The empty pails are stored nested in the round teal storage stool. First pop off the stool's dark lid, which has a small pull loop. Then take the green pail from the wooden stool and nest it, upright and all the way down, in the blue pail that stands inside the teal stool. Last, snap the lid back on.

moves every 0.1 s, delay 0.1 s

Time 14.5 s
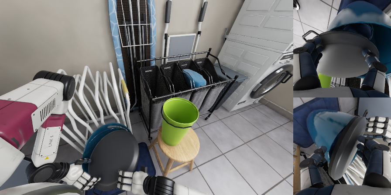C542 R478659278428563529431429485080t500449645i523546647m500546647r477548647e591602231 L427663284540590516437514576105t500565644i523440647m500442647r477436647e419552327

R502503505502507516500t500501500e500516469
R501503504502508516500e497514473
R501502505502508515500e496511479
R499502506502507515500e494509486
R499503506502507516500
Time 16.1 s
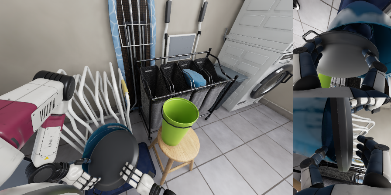C542 R477660284416514553478403492074t500453645i523545647m500545646r477544647e585610220 L427663284540590516437514576105t500565644i523440647m500441647r477436647e419552327

Rt500502500i500495500m500495500r500495500
Rt500502500i500495500m500495500r500495500
Rt500504500i500495500m500495500r500495500
Ri500495500m500495500r500495500
Rt500504500i500495500m500495500r500495500
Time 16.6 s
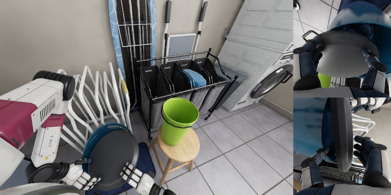C542 R477660284416515553478403492064t500456645i523538647m500538647r477538647e585610220 L427663284540590516437514576105t500565644i523440647m500441647r477436647e419552327

Rt500505500i500495500m500495500r500495500
Rt500505500i500495500m500495500r500495500
Rt500505500i500495500m500495500r500499500
Rt500505500i500500499m500501500r500501500
Rt500505500i500501500m500501500r500501500
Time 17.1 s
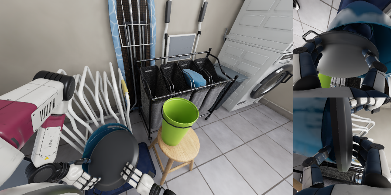C542 R477660285416514553478403492053t500462645i523533647m500533647r477533647e585610220 L427663284540590516437514576105t500564644i523440647m500441647r477436647e419552327

Rt500505500
Rt500506500
Rt500506500
Rt500506500
Rt500506500
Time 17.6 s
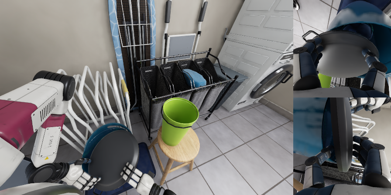C542 R477660284416515553478403492047t500470645i523535647m500535647r477534647e585610220 L427663284540590516437514576105t500564644i523440647m500441647r477436647e419552327

Rt500506500
Rt500506500
Rt500506500
Rt500506500
Rt500506498i500497500m500497500r500497500
Rt500518493i500489498m500489498r500489498
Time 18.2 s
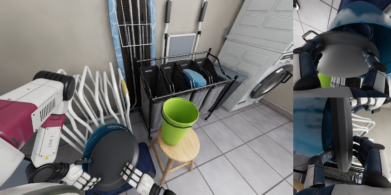C542 R477660284416515553478403492039t500478645i523534647m500534647r477534647e585610220 L427663284540590516437514576105t500564644i523440647m500441647r477436647e419552327

Rt500528486i500482496m500482496r500482496
Rt500531483i500480495m500480495r500480495
R500500500t500532483m500480495r500480495
hold
Rt500531484
Ri500480496
hold
L499499501t500490501i500508500m500508500r500508500
L496489502t500486501i500512500m500511500r500512500
L493480502i500512500m500511500r500512500
L492476502i500512500m500511500r500512500
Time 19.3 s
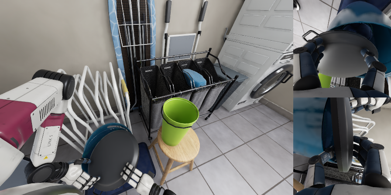C543 R477660284416514553478403492036t500479644i523533646m500533646r477533646e585610220 L426659284539591516437514576089t500556645i523448647m500449647r477444647e419548327

L492477501t500495500i500512500m500512500r500512500e502480503
L492477501t500496500i500512500m500512500r500512500
L499474508497500506500t500494500i500505500m500505500r500512500
L511470519492499516500t500491500i500505500m500504500r500505500
L519466527489499524500t500490500r500505500
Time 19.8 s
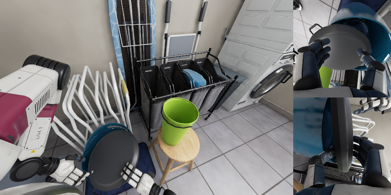C543 R477660284416514553478403491036t500479644i523533646m500533646r477533646e585610220 L424647287534593513436513576069t500549645i523462647m500462647r477461647e430531330

L521464529488498526500t500490500r500503500
R502494498499499503500 L521463529487497527500t500489499i500508499m500508499r500509499
R506484496500498511500 L522463529487497527500t500498500i500501500m500501500r500502500
R510478495501498515500 L520465528489498526500t500492499i500504500m500504500r500504500
R509478495501498514500 L517470525491499522500t500501500i500497500m500497500r500497500
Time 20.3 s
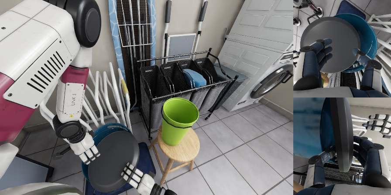C543 R479657283414507551487401492036t500480644i523534647m500534647r477534647e588608223 L433628301488599492431498572053t500537645i523467646m500467647r477467646e464493316

R508481494501498512500 L515473522492499519500t500501500i500498500r500498500e501474482
R510481492501498511500t500529486i500479494m500479495r500479495 L515473522492499518500t500502500e528489480
R519478486501498510500 L522468524490498520500e546498477
R528476480501498509500 L529463527488498522500e536501483
R533475475 L532461529488499522500e514504496
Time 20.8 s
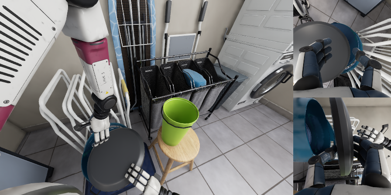C543 R486646278413493550504400492036t500480644i523533647m500534647r477533647e597603220 L442611313454586476432484572055t500537645i523465646m500464646r477465646e476485305

R535475473e534480479 L531460530489499521500e501508507
R536476471e535479477 L533461528491499517500e494511512
R537476472501498503500e533476479 L536464527492500513500e489512515
R537475473e531472480 L538466526494500506500e484511516
R537476473e528470479 L542470524497500500500e481510516
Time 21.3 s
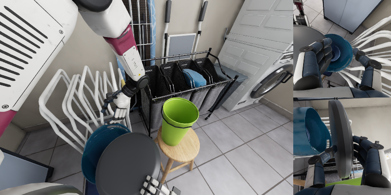C543 R505633264413491549507400494037t500480644i523533647m500534647r477533647e616590207 L459590328432564463437477574055t500537645i523465646m500464646r477465646e472489310

R537476472e526467483 L546476521499500492500e477508516
R537476473502499503500e524465484 L550482519501499485500e474509516
R537476473 L552488517503498479500e471512517
R537477472i500481495m500478493e519463480 L553493516504498475500e470515517
R537477472502499502500e517461482 L553498515505497472500e470519518
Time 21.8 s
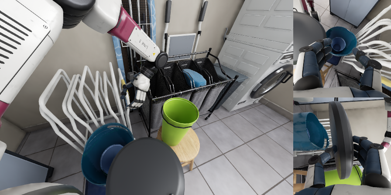C543 R525621249413490548508400494037t500480644i523533647m500534647r477533647e629570195 L485579338449578463433491573055t500537645i523465646m500464646r477465646e459494318

R537476473502498502500e514460484 L553502515505496471500e472523518
R537476473e511460483 L553505515504495470500e474528517
R537476473502499503500e508461481 L553506516504494470500e480527513
R538477473e504463477 L553508516505494470500
R533479476502499502500e501468476 L550508515505494471500
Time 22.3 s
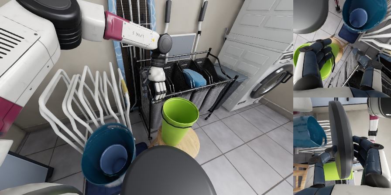C543 R545609234413490548509401495037t500480644i523533646m500534647r477533647e635547182 L513581346496595468430520569055t500537645i523465646m500464646r477465646e449506325

R519488486 L541508512503495477500
R507495496 L528506510502496483500
R502499499t500529487 L515504505
L505501501501499496500
L501501500
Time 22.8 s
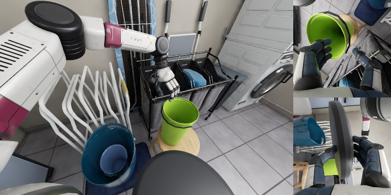C543 R551605229412490547509401494037t500480644i523533646m500534647r477533647e634542177 L529583351525593473434537566055t500537645i523465646m500464646r477465646e447511327

hold
R500499500501500502500
hold
L500502500
L500510500
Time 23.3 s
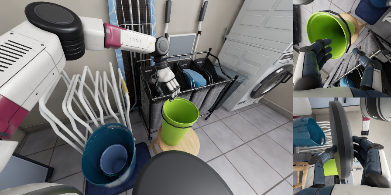C543 R551605229412489547509401495037t500480644i523532646m500534647r477533647e635542178 L529583351526593473435537566055t500537645i523465646m500464646r477465646e447511327

L500518500
L500521500
L501521500
L500520500
L500520500
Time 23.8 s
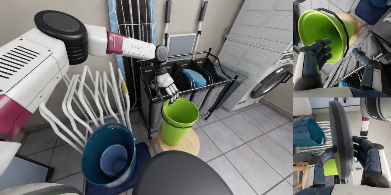C543 R551605229412489547509401495037t500480644i523532646m500534647r477533647e635542178 L529593351526593473435537566055t500537645i523465646m500464646r477465646e448516329

L500521500
L501518500
Rt500528488m500478493r500480494 L500511500
hold
hold
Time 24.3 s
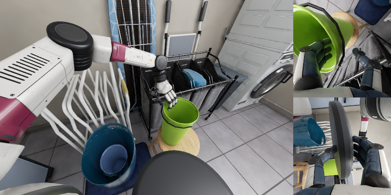C543 R551605229412489547509401495037t500479644i523532646m500534647r477533647e635542178 L529601351526593473435537566055t500537645i523465646m500464646r477465646e449520329

hold
Lt500499500i500501500m500502500r500501500
Lt500495500i500505500m500505500r500505500
hold
Lt500495500i500505500m500505500r500505500
Lt500495500i500505500m500505500r500505500
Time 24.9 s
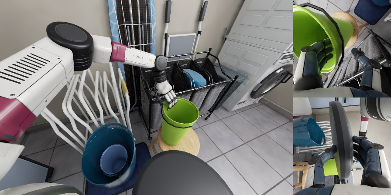C543 R551605229412489547509401495037t500479644i523532646m500534647r477532647e635542178 L529601351526593473435537566047t500533645i523469646m500469647r477469646e449520329

Lt500495500i500505500m500505500r500505500
Lt500495500i500505500m500505500r500505500
Lt500495500i500505500m500505500r500505500
Lt500495500i500505500m500505500r500505500
Lt500495500i500505500m500505500r500505500
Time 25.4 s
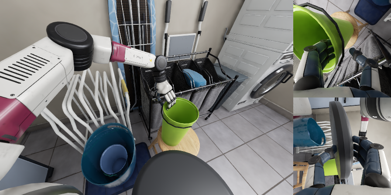C543 R551605229412489547509401495037t500479644i523532646m500534647r477532647e635542178 L529601351526593473435537566034t500527645i523476646m500476647r477476646e449520329

Lt500495500i500505500m500505500r500505500
Lt500495500i500504500m500505500r500505500
Lt500495500i500504500m500505500r500505500
Lt500495500i500504500m500505500r500505500
Lt500495500i500504500m500505500r500505500
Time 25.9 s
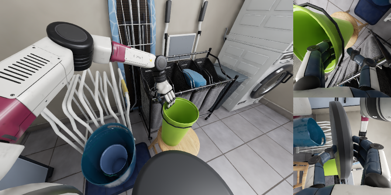C543 R551605229412489547509401495037t500479644i523532646m500534647r477532647e635542178 L529601351526593473435537566020t500521645i523482646m500483647r477483647e449520329

Lt500495500i500505500m500505500r500505500
Lt500495500i500505500m500505500r500505500
L500500500t500495500i500505500m500505500r500499500
Lt500495500i500501500m500505500r500498500
Lt500495500i500499500m500505500
